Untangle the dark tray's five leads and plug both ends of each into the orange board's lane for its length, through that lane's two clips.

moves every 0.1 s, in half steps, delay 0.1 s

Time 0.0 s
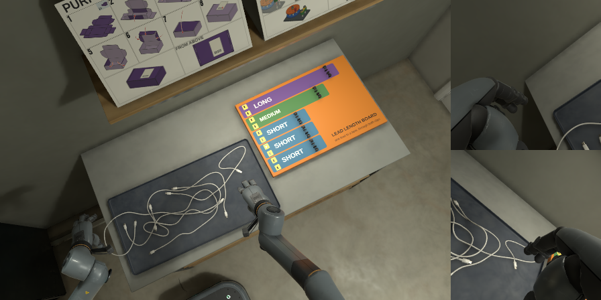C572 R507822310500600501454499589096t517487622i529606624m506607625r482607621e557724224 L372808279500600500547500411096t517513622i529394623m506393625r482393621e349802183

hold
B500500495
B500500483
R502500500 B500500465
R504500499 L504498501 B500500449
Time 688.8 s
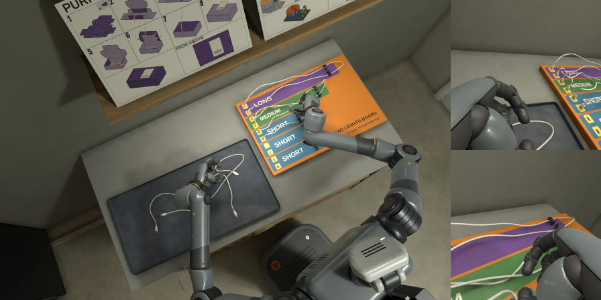C572 R562854415470594514547501588006t518531608i525562609m506544575r487540567e646818347 L477845343575564517536482408009t517472607i526435609m506456575r487460567e470815223

R498514501t500499500i500501500
R495530503
R495534503
R495528503
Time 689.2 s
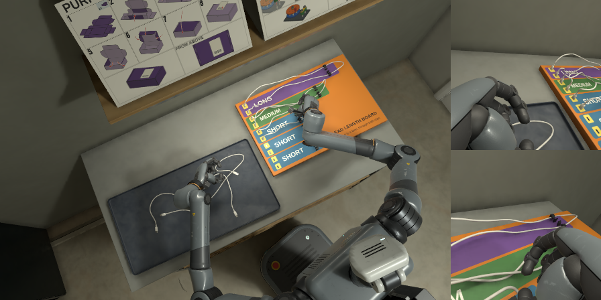C572 R561858416470594514547501589007t518530608i525563609m506544575r487540567e646819347 L478845343575564517536482408009t517472607i526435609m506456575r487460567e470815224

R493524503
R493520503
hold
hold
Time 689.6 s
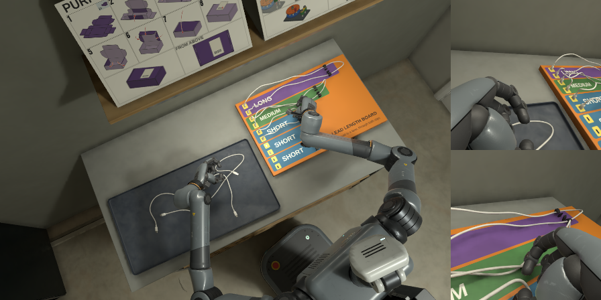C572 R560863416470594514547501589007t518530608i525563609m506544575r487540567e644821346 L478845343575564517536482408009t517472607i526435609m506456575r487460567e470815224

R500500500
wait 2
R500500502
Rt500503500i500497500
R500500502t500505500i500495500
hold
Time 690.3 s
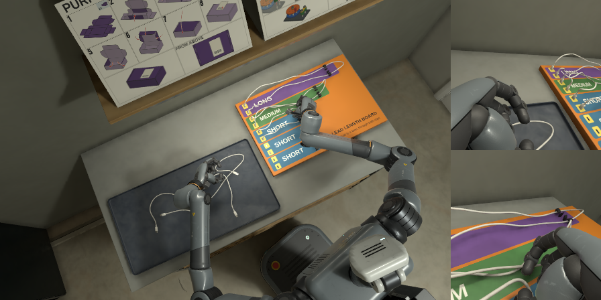C572 R560863417470594514547501589007t518530608i525562609m506544575r487540567e644821346 L478845343575564517536482408009t517472607i526435609m506456575r487460567e470815224

Rt500504500i500495500
Ri500495500
Rt500503500i500495500
Rt500503500i500495500
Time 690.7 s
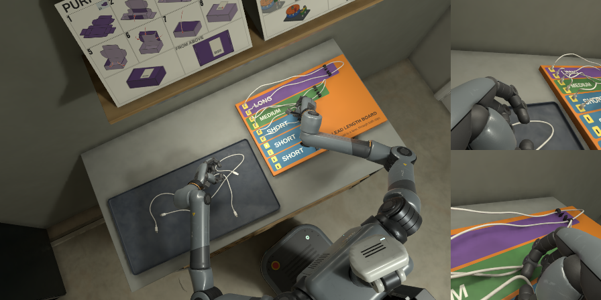C572 R560863417470594514546501589000t518535608i525556609m506544575r487540567e644821346 L478845343575564517536482408009t517472607i526435609m506456575r487460567e470815224

Rt500504500i500495500
Rt500505499i500495499
Rt500506499i500495498
Rt500503498i500497498
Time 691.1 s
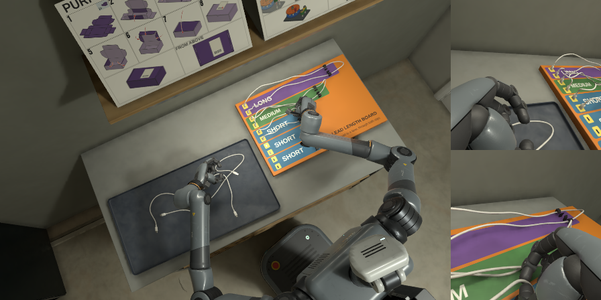C572 R560863417470594514546501589000t518537609i524552610m506544575r487540567e644821346 L478845343575564517536482408009t517472607i526435609m506456575r487460567e470815223

Rt500505497i499495497m500500498r500500498
Rt501508495i500492495m500500497r500500497
hold
Rm500500497r500500497
Rm500500497r500500497
Rm500500497
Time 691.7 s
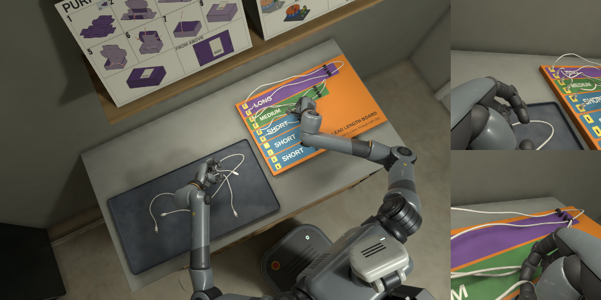C572 R560863417470594514547501589000t518538608i524551609m506544571r487540563e644821346 L478845343575564517536482408009t517472607i526435609m506456575r487460567e470815224

Rm500500497r500500497
Rm500500497
Rm500500497r500501497
R502500500499492496500m500500497
R506498501498480491500m500500497r500501498e514480510
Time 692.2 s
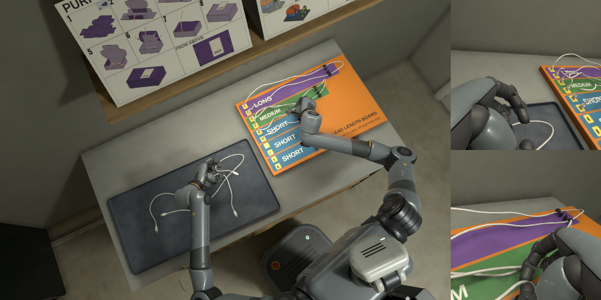C572 R560863417470594514547501589000t518538608i524551609m506544567r487541559e644821346 L478845343575564517536482408009t517472607i526435609m506456575r487460567e470815224

R507494504497470487500m500501498r500501498
R507494504495464485500
R508494502494460482500m500501499r500501499
R508496500494460480500
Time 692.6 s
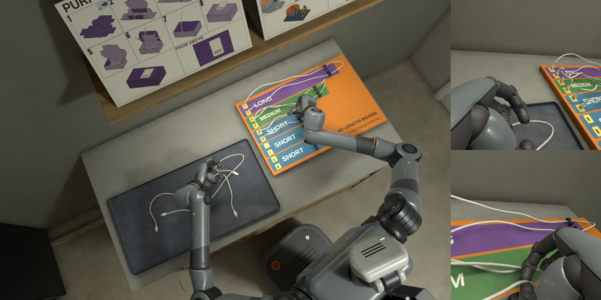C572 R562863417477597506528500596000t518538608i524551609m506545564r487542557e647816348 L478845343575564517536482408009t517472607i526435609m506456575r487460567e470815223

R508498500499462477500
R508502500502464476500
R508502500502466476500
R506502499501468478500
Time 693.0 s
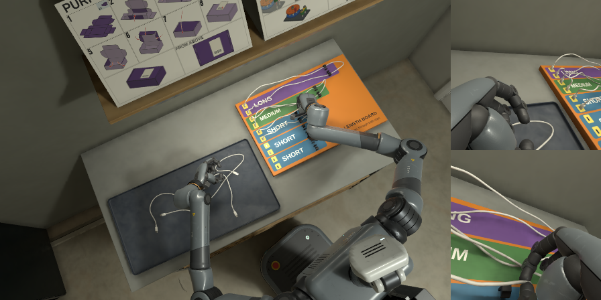C572 R564862417493600500498500600000t518538608i524551609m506545563r486543556e649810350 L478845343575564517536482408009t517472607i526435609m506456575r487460567e470815223

R506502499500474482500
R504502499501482488500
hold
R500500500500498500500
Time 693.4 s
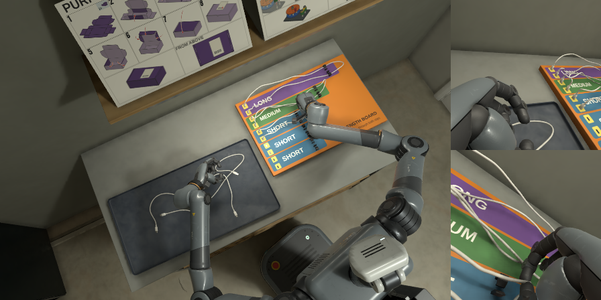C572 R565863417507600501479501598000t518538608i524551609m506545563r486543556e649807351 L477845343575564517536482408009t517472607i526435609m506456575r487460567e470815223

hold
R502500500
R502500500500502500500
R496498499499510504500e495498503
R492498500498518510500
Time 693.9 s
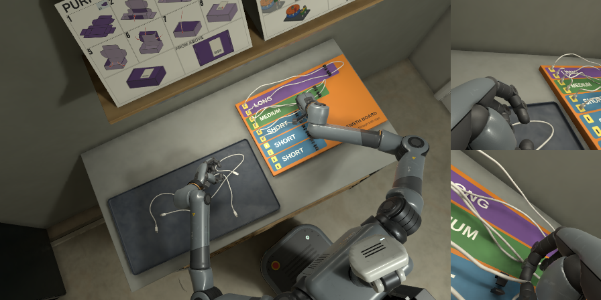C572 R566863417507600501478501598000t518538608i524551609m506545563r486543556e649807351 L478845343575564517536482408009t517472607i526435609m506456575r487460567e470815223

R487496501499526514500
R487496501499532514500
R488496499499526512500
R490496500500518510500
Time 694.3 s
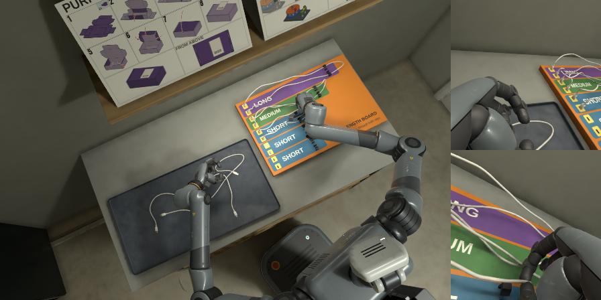C572 R563862417498600499497501600000t518538608i524551609m506545563r486543556e647810352 L478845343575564517536482408009t517472607i526435609m506456575r487460567e470815224

hold
R500500500500504502500
hold
hold
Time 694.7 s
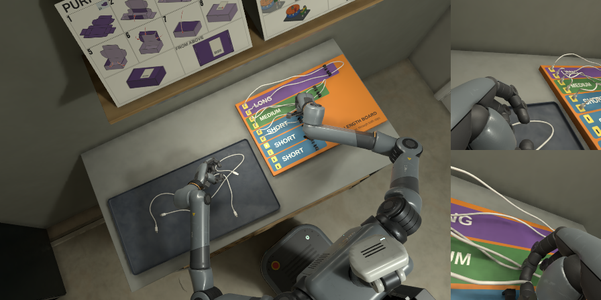C572 R562862417493600499505501600000t518538608i524551609m506545563r486543556e646811351 L478845343575564517536482408009t517472607i526435609m506456575r487460567e470815224

hold
Rt500504498i500498498m500499503r500499502
Rt500497499i501506499m500498507r500499505
Rt499492500i501512500m500499507r500498509
Rt499490501i501513501m500500506r500499508
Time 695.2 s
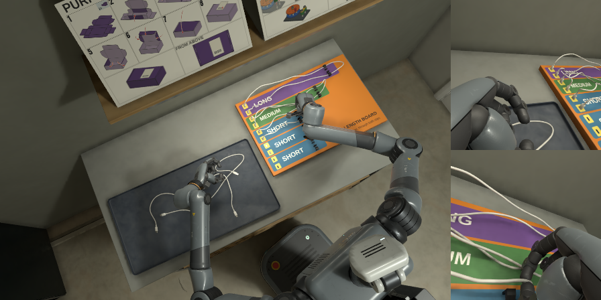C572 R562862417493600499506501600000t518537607i525554608m506543568r487542560e646811351 L478845343575564517536482408009t517472607i526435609m506456575r487460567e470815224

Rm500501506
Rt500497500i500503500
hold
Rm500500501
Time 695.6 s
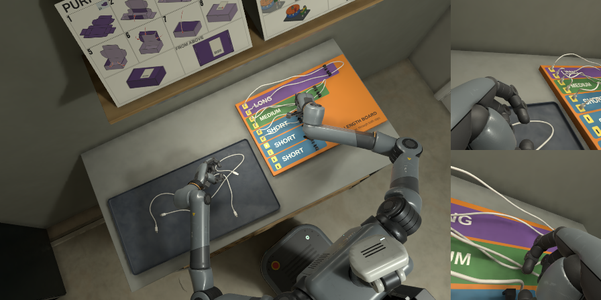C572 R562862417493600499506501600009t517529607i526564609m506544575r487541566e646811351 L478845343575564517536482408009t517472607i526435609m506456575r487460567e470815224

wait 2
R496482499500492492500
R492464498500484484500t500502500i500498500
R488456499501480478500m500500499
R482460496502478474500m500500499
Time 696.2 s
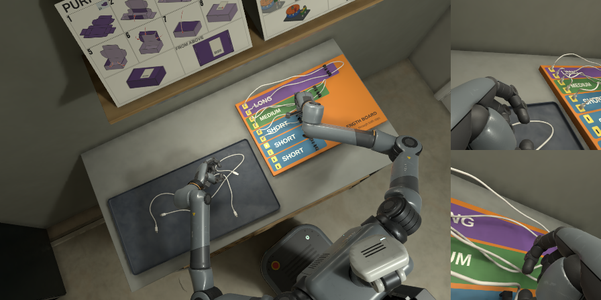C572 R561858417499600499500501600008t517529607i525564609m506544575r487541566e644809353 L478845343575564517536482408009t517472607i526435609m506456575r487460567e470815224

R479468495505476470500
R477478494506476465500t501503499i500497499m500500498r500500498
R477482494509478463500t500499500i500499500m500500501r500499501
R475484494508480465500t501502499i500497499m500500499r500499500
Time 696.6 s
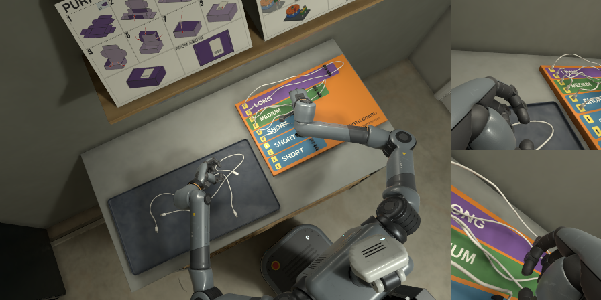C572 R558851416522598503482501598006t517531607i525562608m506544574r487541566e637806357 L478845343575564517536482408009t517472607i526435609m506456575r487460567e470815224

R479488493505484472500t500499501i500502501m500500501r500500501
R487492495505488481500m500500501
R495496497502494490500i500502501
hold
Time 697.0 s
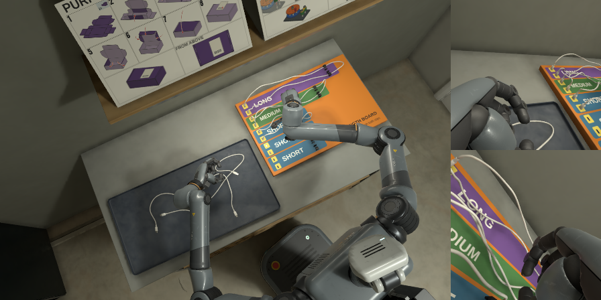C572 R554848415541591512470501595005t518531607i525561609m506544574r487540566e629804359 L477845342575564517536482408009t517472607i526435609m506456575r487460567e470815223

hold
hold
R499518496500498500500t500499500i500501500
R498536491e501508496
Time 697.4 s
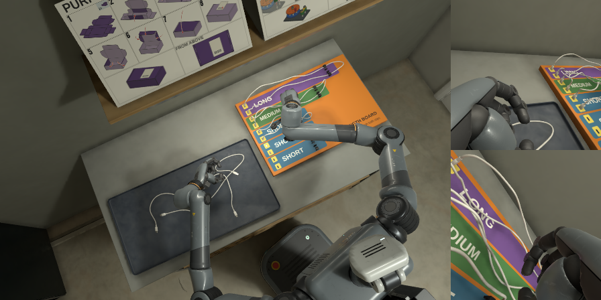C572 R554848415542590512469501595006t518531608i525562609m506544575r487541566e628804359 L478845343575564517536482408009t517472607i526435609m506456575r487460567e470815224

R498542489500498500500e501508496
R500536492
R503530497
R508524500
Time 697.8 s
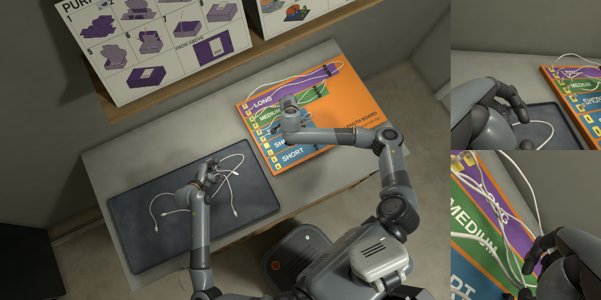C572 R553857413542590513468502595007t517530608i525563609m506544575r487541566e628806359 L478845343575564517536482408009t517472607i526435609m506456575r487460567e470814224

R506514501
hold
hold
hold
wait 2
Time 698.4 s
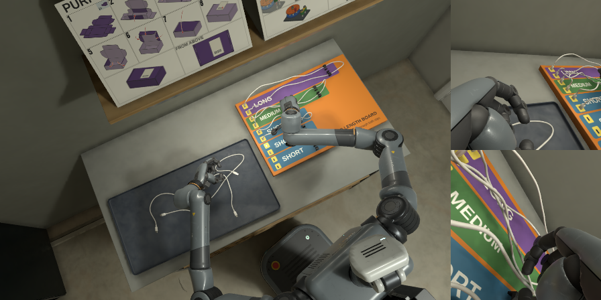C572 R554859414542590513468502595007t517530608i525563609m506544575r487541566e629807358 L478845343575564517536482408009t517472607i526435609m506456575r487460567e470814224

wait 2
R500496500
Rt500503500i500497500
R500496500t500505500i500495500
hold
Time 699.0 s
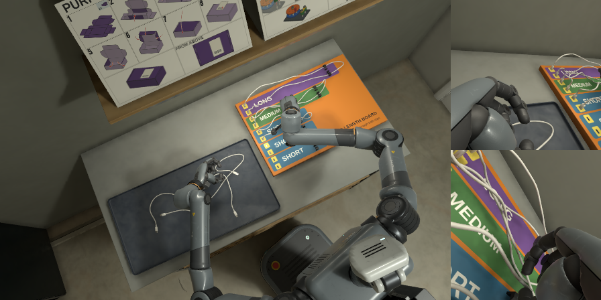C572 R554858414542590513468502595005t517531608i525562609m506544575r487541566e629807358 L478845343575564517536482408009t517472607i526435609m506456575r487460567e470814224

Ri500495500
Rt500502500i500495500
Rt500502500i500495500
Rt500503500i500495500
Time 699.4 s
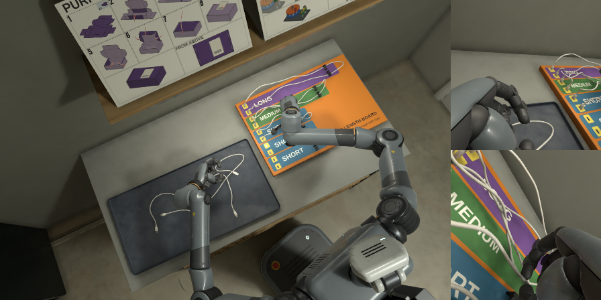C572 R554858414542590513468502595000t518535608i525555609m506544575r487541566e629807358 L478845343575564517536482408009t517472607i526435609m506456575r487460567e470814224

Rt500504500i500495500
Rt500505500i500495499
Rt500505499i500494498
Rt500502498i500497498
Rt500505497i500495497m500500498r500500499
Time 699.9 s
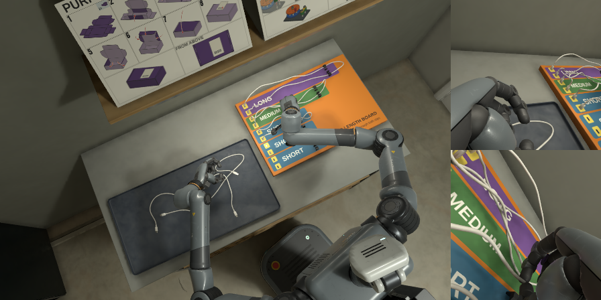C572 R554858414542590513468502595000t518537609i524551610m506544575r487541566e629807358 L478845343575564517536482408009t517472607i526435609m506456575r487460567e470814224

Rt500507496i499493495m500500497r500500497
Rt501509496i500492495
Rm500500497r500500497
Rm500500497r500500497
Rm500500497
Rm500500497r500500497
Rm500500497r500500497
